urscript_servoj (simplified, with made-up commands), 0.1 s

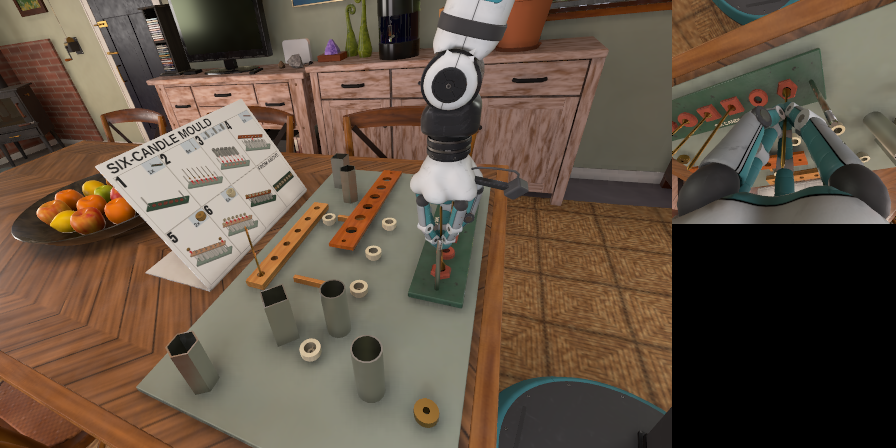R joints -12 30 133 0 16 -17, 415 74 103, -1 0 -100, 88 48 -1, 0, tips 0 -6 148, 8 -2 150, 6 7 148, -4 8 151, -7 0 150. Torso joints 756. Base. Camera 275 525 455, 52 -64 -56, -82 -56 -12
servoj([-0.2036, 0.5322, 2.3273, 0.0012, 0.2874, -0.2940])
rq_move(254)
set_thumb([0.000, -0.006, 0.148])
set_index([0.008, -0.002, 0.150])
set_middle([0.006, 0.007, 0.148])
set_ring([-0.004, 0.008, 0.151])
set_little([-0.007, 0.000, 0.150])
set_torso([0.756])
set_base([0.000, 0.000, 0.0000])

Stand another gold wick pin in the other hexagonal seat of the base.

servoj([-0.2051, 0.5453, 2.3252, 0.0014, 0.2760, -0.2923])
rq_move(255)
set_thumb([0.000, -0.001, 0.145])
set_index([-0.001, 0.000, 0.146])
set_middle([0.002, 0.003, 0.145])
set_ring([0.003, -0.001, 0.145])
set_little([0.003, 0.001, 0.146])
